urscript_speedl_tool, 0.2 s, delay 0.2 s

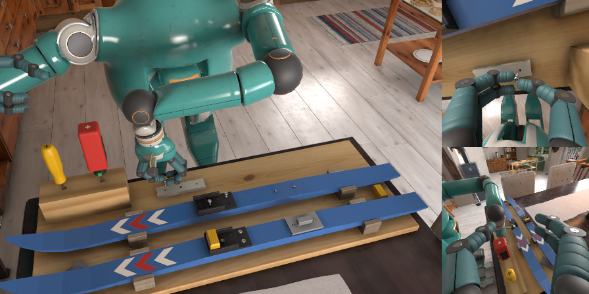R -331 363 584, 94 33 -8, -9 3 -100, 66, tips 0 -42 146, 12 41 147, -12 41 147. L -136 686 674, 12 99 9, -99 12 1, 2, tips 0 11 129, 12 -9 131, -12 -7 130. Base. Camera 740, 0 65 76, 100 1 0

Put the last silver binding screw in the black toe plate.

speedl(in_tool([0.000, 0.000, 0.000, 0.00, 0.00, 0.00]), a=5) # right
rq_move(121) # right
set_thumb([0.000, 0.000, 0.000]) # right
set_index([0.000, 0.000, 0.000]) # right
set_middle([0.000, 0.000, 0.000]) # right
speedl(in_tool([0.087, -0.200, -0.050, -0.01, 0.00, -0.05]), a=5) # left
rq_move(255) # left
set_thumb([0.000, 0.000, 0.000]) # left
set_index([0.000, 0.000, 0.000]) # left
set_middle([0.000, 0.000, 0.000]) # left
set_base([0.000, 0.000, 0.00])
